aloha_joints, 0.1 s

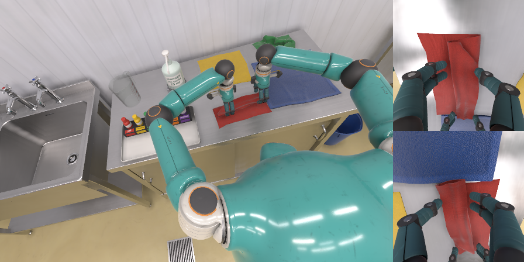R joints 81 39 -60 84 80 -96 -121, 509 -99 934, 1 0 -100, -100 0 -1, 52, tips 0 -40 146, 12 29 147, -12 29 147. L joints 87 38 -69 88 -95 90 67, 487 61 936, 2 -1 -100, 100 1 2, 52, tips 0 40 146, 12 -30 147, -12 -29 147. Torso joints 483. Base. Camera -52 177 1665, 53 6 -85, -18 -97 -18
[1.512, 0.662, -1.207, 1.530, -1.661, 1.569, 1.176, 0.41, 0.000, 0.040, 0.146, 0.012, -0.030, 0.147, -0.012, -0.029, 0.147, 1.405, 0.678, -1.052, 1.471, 1.388, -1.667, -2.105, 0.41, 0.000, -0.040, 0.146, 0.012, 0.029, 0.147, -0.012, 0.029, 0.147, 0.483, 0.000, 0.000, 0.000]

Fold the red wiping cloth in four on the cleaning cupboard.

[1.509, 0.664, -1.208, 1.539, -1.662, 1.569, 1.182, 0.26, 0.000, 0.028, 0.146, 0.012, -0.022, 0.147, -0.012, -0.021, 0.147, 1.403, 0.681, -1.052, 1.479, 1.389, -1.669, -2.101, 0.26, 0.000, -0.028, 0.146, 0.012, 0.021, 0.147, -0.012, 0.021, 0.147, 0.483, 0.000, 0.000, 0.000]
